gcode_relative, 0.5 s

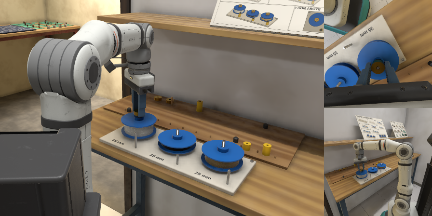R 443 -136 82, 0 0 -100, 92 40 0, 31. Base. Camera -397 -123 438, 92 -9 -38, -9 -100 3

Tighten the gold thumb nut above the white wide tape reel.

G91 G1 X-0.6 Y-0.6 Z-0.1 A-0.3 B-0.2 C-39.2 S19.1
